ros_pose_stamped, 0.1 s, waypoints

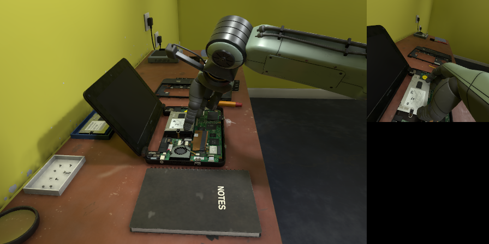R 301 444 43, 0 35 -93, 99 -13 -5, 67, tips 19 14 149, 31 107 150, 8 93 148, -13 51 68. Camera -289 379 359, 86 13 -49, 13 -99 -4
pose: {position: {x: 0.3011, y: 0.4443, z: 0.0435}, orientation: {x: -0.743, y: -0.645, z: -0.119, w: 0.135}}
gripper: {position: 0.0672}
thumb: {thumb_x: 0.0189, thumb_y: 0.0140, thumb_z: 0.1494}
index: {index_x: 0.0313, index_y: 0.1075, index_z: 0.1501}
middle: {middle_x: 0.0076, middle_y: 0.0932, middle_z: 0.1482}
ring: {ring_x: -0.0132, ring_y: 0.0514, ring_z: 0.0680}

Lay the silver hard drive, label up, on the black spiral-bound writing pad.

pose: {position: {x: 0.2959, y: 0.4436, z: 0.0567}, orientation: {x: -0.742, y: -0.644, z: -0.119, w: 0.139}}
gripper: {position: 0.0528}
thumb: {thumb_x: 0.0208, thumb_y: 0.0342, thumb_z: 0.1474}
index: {index_x: 0.0294, index_y: 0.0906, index_z: 0.1501}
middle: {middle_x: 0.0076, middle_y: 0.0914, middle_z: 0.1483}
ring: {ring_x: -0.0137, ring_y: 0.0513, ring_z: 0.0680}
